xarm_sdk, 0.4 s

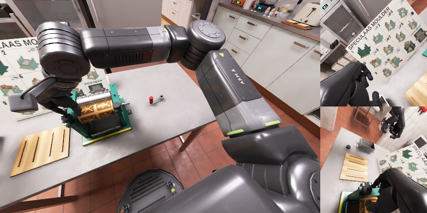R 424 139 961, 0 -1 -100, 47 88 -1, 19, tips 15 23 124, 15 72 126, 7 44 74, -10 40 66, -22 39 59. L 514 417 1014, 0 0 -100, -98 19 0, 17, tips 17 -24 106, 17 -69 107, 6 -44 74, -10 -40 66, -21 -40 59. Base. Camera 141 -32 1266, 53 -29 -80, -40 -91 6
right.set_servo_cartesian([423.8, 138.7, 961.1, -179.4, 0.2, 152.0])
right.set_gripper_position(171)
right.move_thumb(15.4, 23.3, 123.9)
right.move_index(15.0, 71.7, 125.6)
right.move_middle(6.6, 43.6, 73.9)
right.move_ring(-10.2, 40.4, 65.8)
right.move_little(-21.8, 39.2, 59.2)
left.set_servo_cartesian([513.6, 416.8, 1014.1, -180.0, -0.1, -101.0])
left.set_gripper_position(155)
left.move_thumb(17.3, -24.0, 106.2)
left.move_index(17.1, -69.2, 107.4)
left.move_middle(6.2, -43.8, 74.0)
left.move_ring(-9.7, -40.4, 65.9)
left.move_little(-21.0, -39.5, 59.2)
base.move(0.0, 0.0, 0.0)

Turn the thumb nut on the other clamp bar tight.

right.set_servo_cartesian([394.7, 149.2, 960.6, -179.6, 0.2, 162.9])
right.set_gripper_position(167)
right.move_thumb(15.2, 22.8, 123.7)
right.move_index(14.9, 70.5, 125.5)
right.move_middle(6.6, 43.5, 73.3)
right.move_ring(-10.2, 40.4, 65.2)
right.move_little(-21.6, 39.3, 59.3)
left.set_servo_cartesian([512.5, 419.1, 1013.7, -179.9, -0.2, -100.9])
left.set_gripper_position(156)
left.move_thumb(17.2, -24.1, 106.1)
left.move_index(17.1, -69.1, 107.3)
left.move_middle(6.3, -44.0, 74.1)
left.move_ring(-9.7, -40.4, 66.1)
left.move_little(-21.5, -39.5, 58.5)
base.move(0.1, -0.2, 0.0)
